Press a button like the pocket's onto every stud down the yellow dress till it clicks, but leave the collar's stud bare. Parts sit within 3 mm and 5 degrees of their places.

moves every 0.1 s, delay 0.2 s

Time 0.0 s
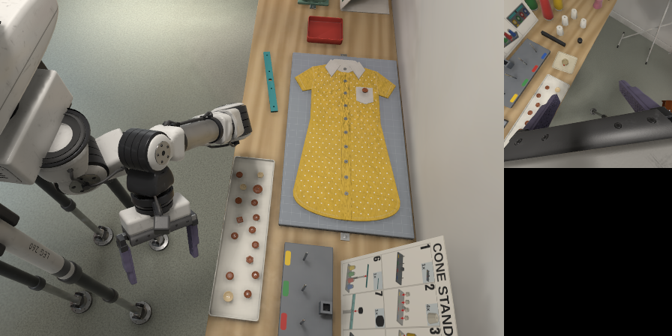C561 R459673293504580441418468452110e486689386

hold
Re497492509
Re491479524
Re487472531
Re484469532
Re481466533
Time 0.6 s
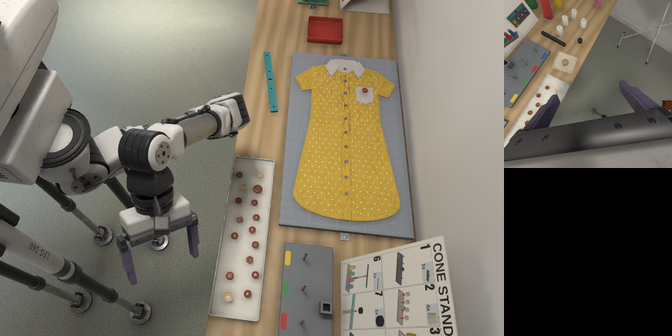C561 R459673293504581441418468452110e484685390

Re480465530
Re485476519
hold
hold
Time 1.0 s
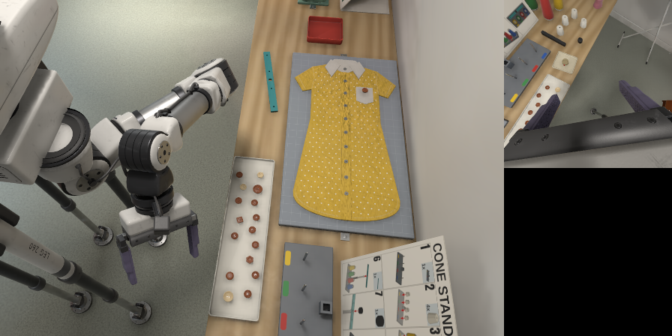C561 R459673293504581441418469452110e477671403

hold
hold
hold
B499502504
B498508513
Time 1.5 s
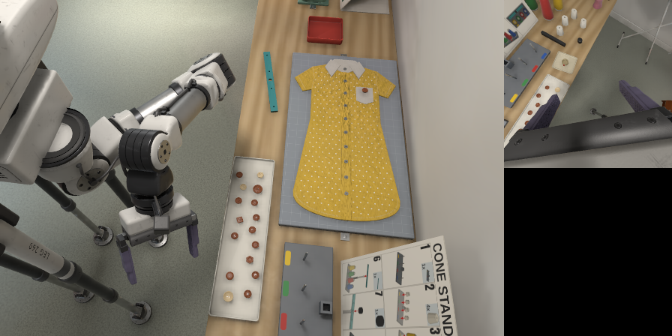C561 R459673293504580441418468452110e475668405

B496516524
B494523535
B491529545
B490534553
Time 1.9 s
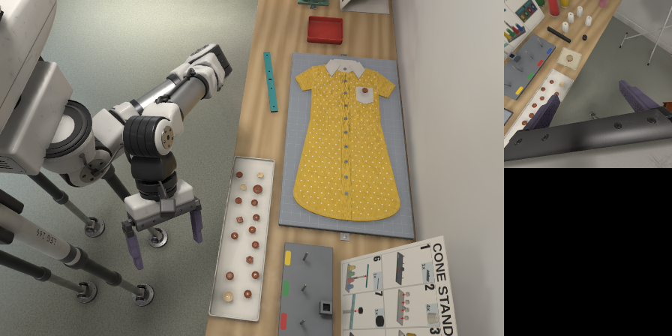C561 R461673303507581441421469448110e473668413

B489537558
B488539561
B488540561
B488538560
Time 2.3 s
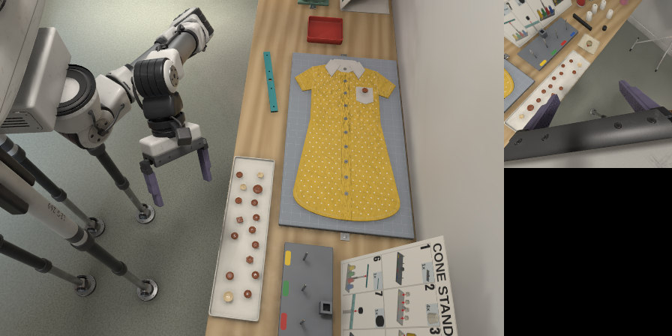C561 R465673337516580443430468436110e460668445

B489535556
B490532550
B492527542
B494520532
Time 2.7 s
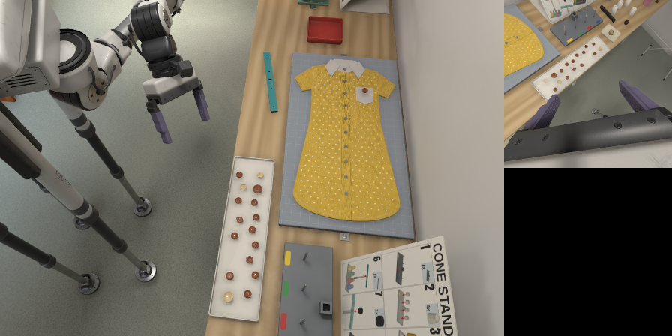C561 R463673374526580446442468425110e439668480

B497513521
hold
hold
hold
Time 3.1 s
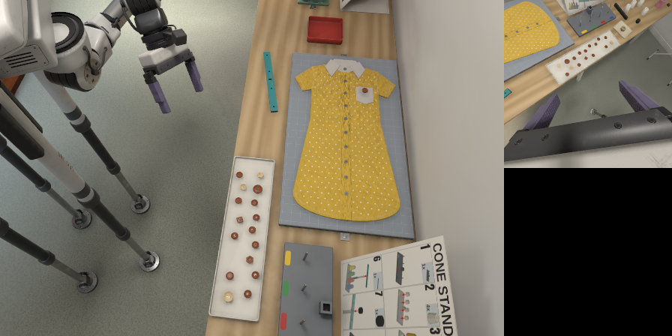C561 R459673391530580449448468420110e424668498

hold
hold
hold
hold
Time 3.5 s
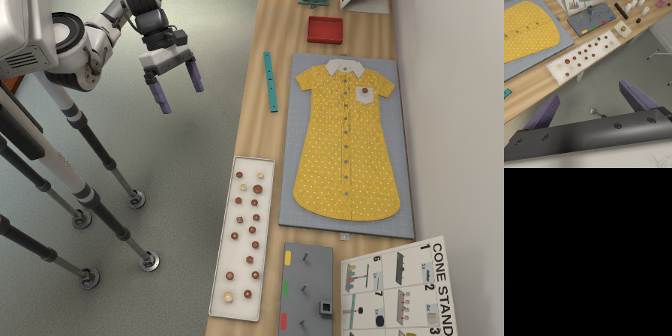C561 R460673391530580449448468420110e424668499

R504501499499494503460
R508502498497487507460
R513504497495480511460
R516505496494475513500e500479498
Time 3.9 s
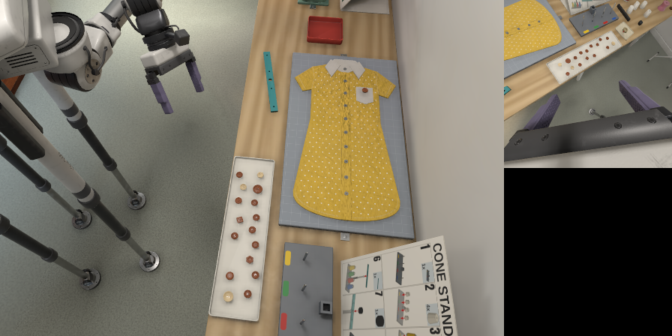C561 R461673391531581450454466418110e424668499

R517507495494472514460e501475497
R517508495494472514460e502475496
R517509494493472513460
R517510494493472513500
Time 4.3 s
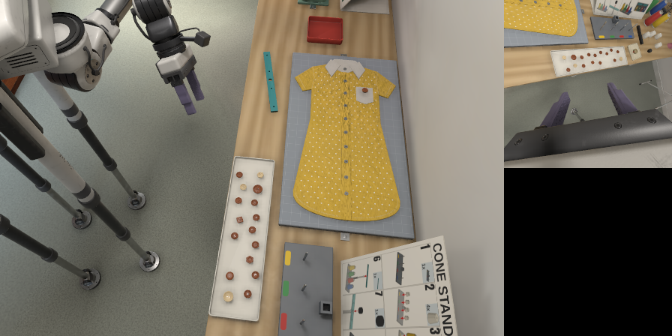C561 R468676389532583454494453412070e425660498

R516512494493472512500
R516514493493472512500e507481492
R515516493493471512500
R515517493492471511500
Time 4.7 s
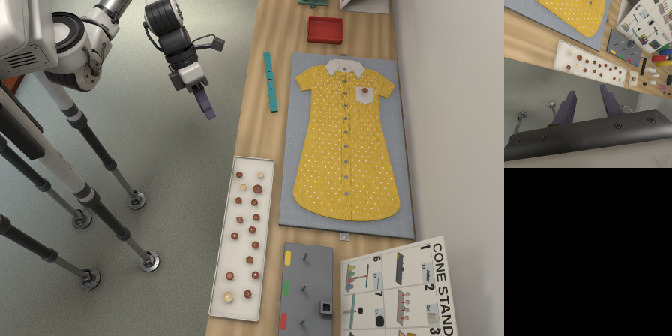C561 R475681386535584459538447424037e428652495

R514518493492471511500
R513520493492471511500e513487488
R512521492492471510500e514487487
R511523492492471509500e515492487
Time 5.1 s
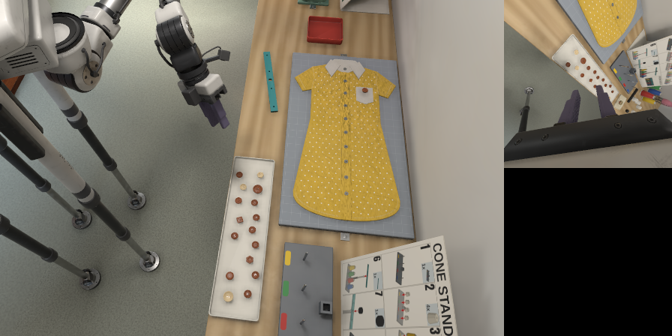C561 R481688383537586464573450454030e432645491

R510525493492471509500e517497487
R509526493492470509500e518499488
R508526493491470508500e519503486
R506528493491470508500e520509487
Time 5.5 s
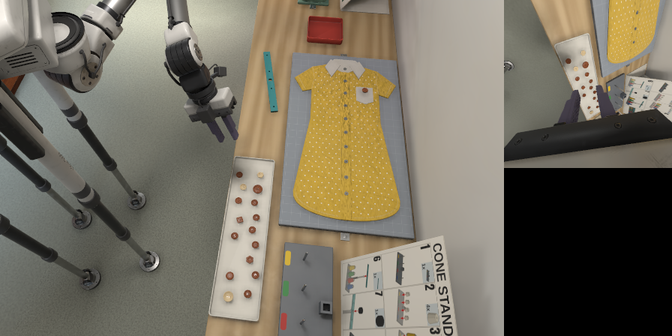C561 R486699380539587470591458495030e439642485

R504529494491471508500e519512489
R502530495491471507500e519515488
R501531496491470506500e519520489
R499531496490470506500e517524491
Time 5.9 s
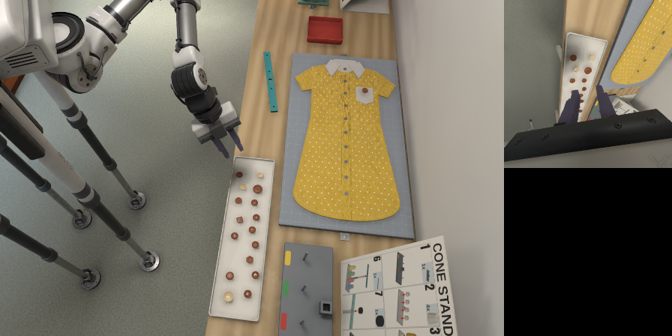C561 R488711377541588475587471540030e447645480

R497531497490470506500e516527491
R496531498490470506500e514530493
R495529499491472505500
R494526500492475504500
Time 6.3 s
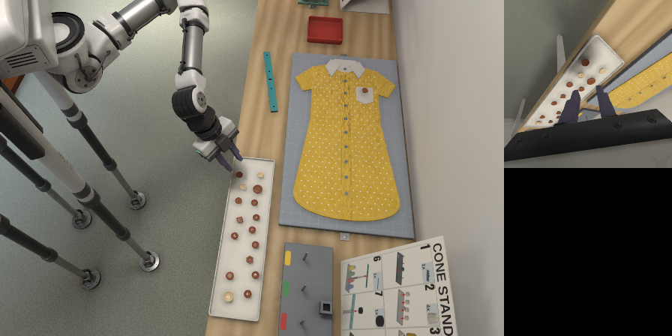C561 R488724376543588481563486576030e455655476

R494519500493481503500
R495512500495487502500
R497506501498493501500
R499502500
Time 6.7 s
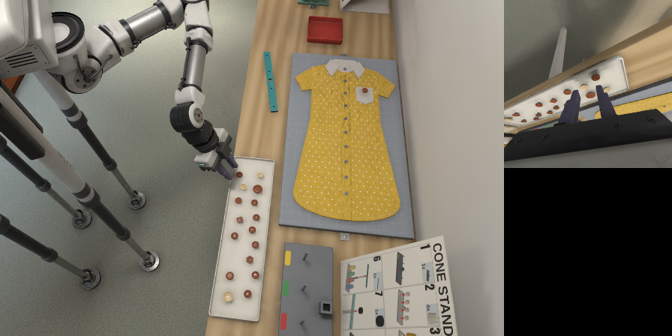C561 R486734376544589484535499594030e458667474

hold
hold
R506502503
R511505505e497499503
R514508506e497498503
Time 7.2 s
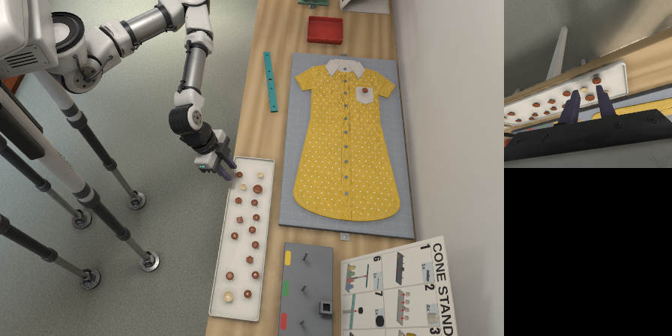C561 R485735376544589485532500595030e459670473

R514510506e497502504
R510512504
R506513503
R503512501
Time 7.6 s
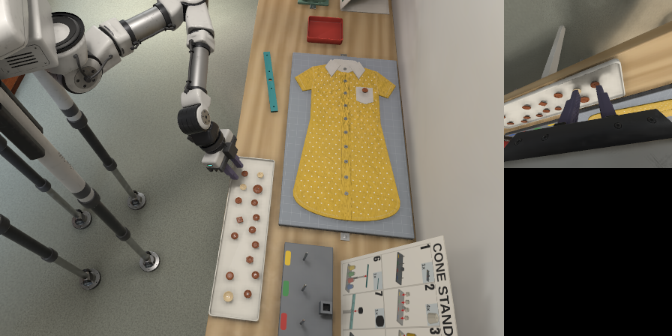C561 R490738378544589485532500595030e457670475

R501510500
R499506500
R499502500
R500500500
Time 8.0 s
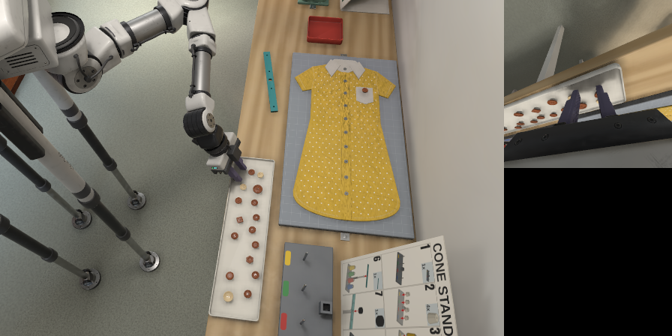C561 R492743379544589485532500595030e457673475

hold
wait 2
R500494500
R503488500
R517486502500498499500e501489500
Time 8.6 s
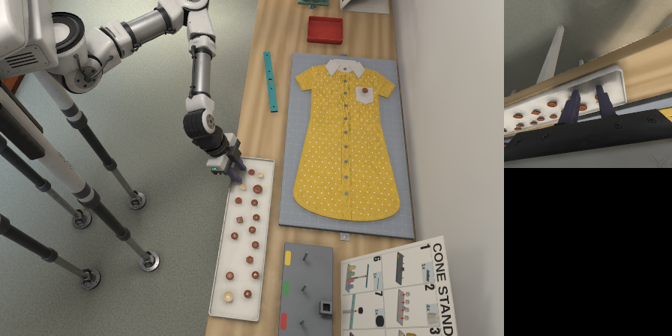C561 R492744379544589485532500595030e457674475

R531489504499497498500e501491499
R524493503
R509497501500499499500
hold
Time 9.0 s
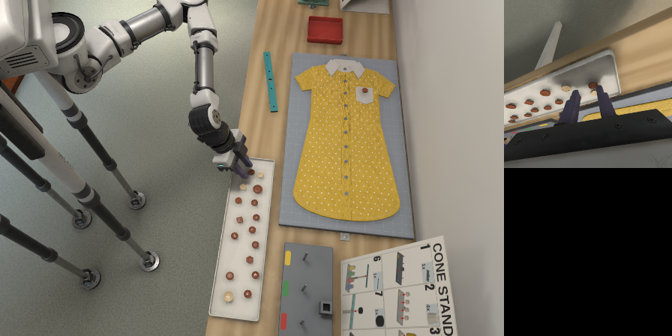C561 R499739380546588486530500596030e457670475

R500500500
R500502501
R500509502
R500515503
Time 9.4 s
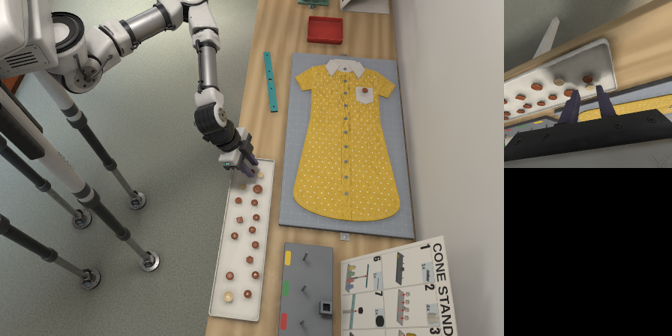C561 R501738380546588486529500596030e457670475

R501515502
R501510501
R500505500
hold
